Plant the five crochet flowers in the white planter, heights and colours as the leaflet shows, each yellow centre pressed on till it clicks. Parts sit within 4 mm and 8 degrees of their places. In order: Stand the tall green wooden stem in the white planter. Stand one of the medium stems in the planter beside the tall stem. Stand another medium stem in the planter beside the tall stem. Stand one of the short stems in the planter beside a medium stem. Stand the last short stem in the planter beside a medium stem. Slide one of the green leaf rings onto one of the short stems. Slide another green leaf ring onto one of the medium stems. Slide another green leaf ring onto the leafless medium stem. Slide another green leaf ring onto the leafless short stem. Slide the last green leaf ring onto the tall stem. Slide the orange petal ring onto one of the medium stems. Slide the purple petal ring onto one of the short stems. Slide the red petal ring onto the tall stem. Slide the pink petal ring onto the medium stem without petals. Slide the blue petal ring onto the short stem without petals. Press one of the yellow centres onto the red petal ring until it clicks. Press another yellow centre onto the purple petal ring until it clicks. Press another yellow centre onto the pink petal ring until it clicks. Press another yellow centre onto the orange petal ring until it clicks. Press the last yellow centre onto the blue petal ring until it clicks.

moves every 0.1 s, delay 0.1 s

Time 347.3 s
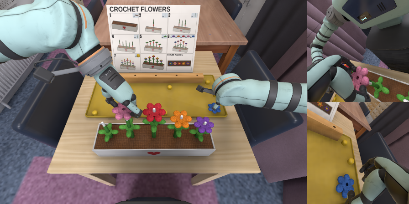C554 R568618331500600499566501575033t513508592i513571593m505536562e615553276 L484572292500600500413500550024t513486591i513435591m505463556e398536282 E500540

hold
R499503499t500501500i500499500 L500501499502501498500
R499509499t500504500i500496500m500500499 L500503499504501497500
R499514499501500500500t500501500i500499500m499500500 L499507500504501497500
R499517500t500503500i500498500m500500499 L499510499503501498500
R500516499t500503499i500498499m500500497 L499511499502501499500
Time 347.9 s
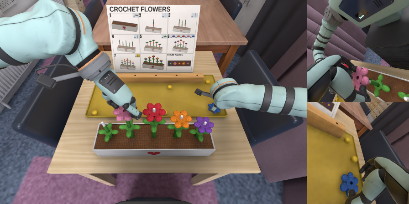C554 R568623331500600500566500576030t513510592i513569593m505536562e614556276 L485575293503600505414500551024t513486591i513435591m505463556e397538281 E500540

R500512499 L500510499
R500508499t500502500m500500497 L500510498
R500504499t500498499i500501499m500500503 L500509499
Ri500502499 L500509499
Rt499498500 L500508499
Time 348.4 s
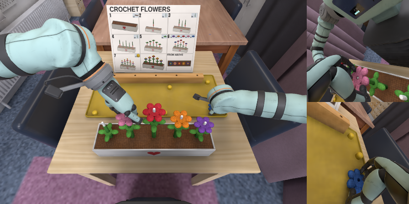C554 R568629332500600500566500575027t513512591i513567591m505536560e613560276 L485581293504600506414500551024t513486591i513435591m505463556e396542281 E500540

Rt500499500 L500504499
R500499499
hold
hold
hold
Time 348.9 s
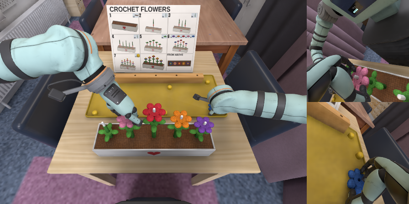C554 R568629332500600500566500575029t513511591i513569591m505536562e613560276 L485583293504600506414500551024t513486591i513435591m505463556e396543281 E500540

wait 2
L500500500
hold
Rt500499500
hold
Lt499498500m500500501
Rt501505500i501495500 L499499499t500499500i500501500
Rt501510500i501489501 Lt501500500i500501500m500500499
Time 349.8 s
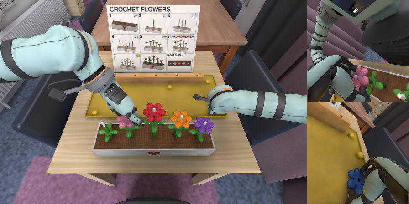C554 R568629332500600500566500575029t513511591i513569591m505536562e613560276 L485583293504600506414500551024t513486590i513435591m505463556e396543281 E500540

Rt500502500i500498500 L500498499t500501500i500499500m500500499
Rt500503499i500498499m500500497 L500497499t500502500i500498500
L500494499t498503500i500497500
Rt500505499i500496499 L500489499t499503500i500497500
R500496499m500500497 L499483499t500504501i500496501m500500503
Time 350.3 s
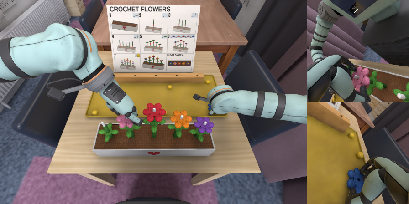C554 R568629331500600500566500575025t513513590i513566591m505537560e613560276 L484582293504600506414500551027t513488591i513433591m505463556e396543281 E500540

R500492499 L498478501m500500505
R499488499 L489479507500497500500m500500505
R498485499m500500497 L474487517499492500500t500501501
R491483498500499500500 L465500523499489500500m500500502
R477482498500497500500e490493511 L465513524499488501500
